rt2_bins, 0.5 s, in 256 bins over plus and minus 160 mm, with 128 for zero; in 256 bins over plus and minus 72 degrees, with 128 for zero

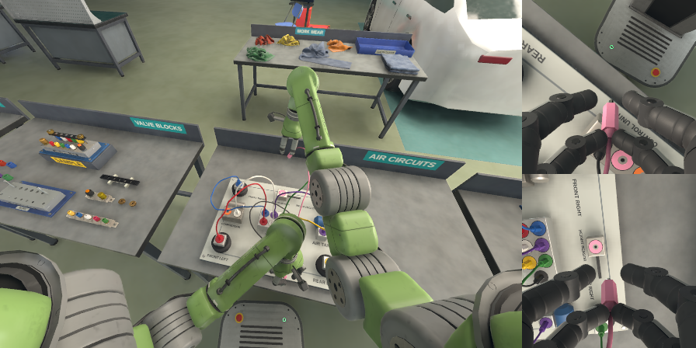R 638 -83 316, 4 4 -100, 97 -25 3, 19, tips 19 -18 147, 18 17 147, -18 9 146, -18 -8 145. L 245 -73 144, -13 -9 -99, -47 89 -2, 19, tips 18 18 147, 18 -17 146, -18 -8 146, -18 11 147. Base. Camera 110 2 817, 63 2 -78, 3 -100 0

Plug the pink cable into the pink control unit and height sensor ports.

0 129 136 126 124 129 132 216 128 128 128 128 128 128 128 128 128 128 128 128 150 161 109 142 99 73 217 128 128 128 128 128 128 128 128 128 128 128 128 128 128 128
